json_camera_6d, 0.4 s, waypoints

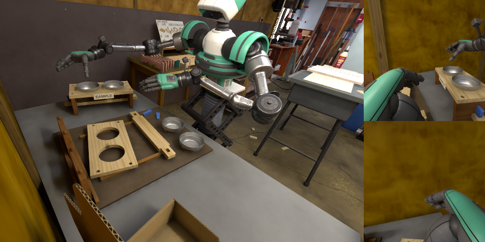R -509 -232 827, -9 95 -30, -88 -21 -42, 96, tips 15 -12 123, 21 106 124, 4 106 125, -13 107 122, -28 104 102. L -147 -165 856, -72 32 61, 67 9 74, 96, tips 15 12 123, 21 -106 124, 4 -106 125, -13 -107 122, -28 -104 102. Base. Camera 502, 11 -84 -53
{"right": {"position": [-0.509, -0.232, 0.827], "rotation": [0.463, -0.222, -0.858, -0.882, -0.215, -0.420], "gripper": 0.096, "thumb": [0.015, -0.012, 0.123], "index": [0.021, 0.106, 0.124], "middle": [0.004, 0.106, 0.125], "ring": [-0.013, 0.107, 0.122], "little": [-0.028, 0.104, 0.102]}, "left": {"position": [-0.147, -0.165, 0.856], "rotation": [-0.181, -0.942, 0.283, 0.666, 0.094, 0.740], "gripper": 0.096, "thumb": [0.015, 0.012, 0.123], "index": [0.021, -0.106, 0.124], "middle": [0.004, -0.106, 0.125], "ring": [-0.013, -0.107, 0.122], "little": [-0.028, -0.104, 0.102]}, "base": [0.000, 0.000, 0.000]}

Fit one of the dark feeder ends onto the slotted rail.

{"right": {"position": [-0.509, -0.232, 0.827], "rotation": [0.464, -0.221, -0.858, -0.881, -0.215, -0.421], "gripper": 0.096, "thumb": [0.015, -0.012, 0.123], "index": [0.021, 0.106, 0.124], "middle": [0.004, 0.106, 0.125], "ring": [-0.013, 0.107, 0.122], "little": [-0.028, 0.104, 0.102]}, "left": {"position": [-0.147, -0.164, 0.856], "rotation": [-0.182, -0.942, 0.283, 0.666, 0.093, 0.740], "gripper": 0.096, "thumb": [0.015, 0.012, 0.123], "index": [0.021, -0.106, 0.124], "middle": [0.004, -0.106, 0.125], "ring": [-0.013, -0.107, 0.122], "little": [-0.028, -0.104, 0.102]}, "base": [0.021, 0.008, 0.142]}
